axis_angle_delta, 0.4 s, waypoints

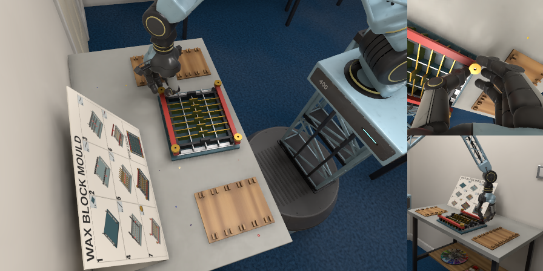R 594 -335 867, 0 0 -100, 22 -98 0, 22, tips 0 -22 175, 30 10 175, 0 23 177, -30 11 175. Camera 836 243 1610, -32 -40 -86, -88 46 11

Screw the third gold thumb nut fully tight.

position: 0.4 -0.6 0.1; rotation: 0.00 0.00 1.00 39.8; gripper: 4.5; thumb: 0.0 -1.3 0.0; index: 0.0 1.7 0.2; middle: 0.0 1.0 0.1; ring: 0.0 1.8 0.3
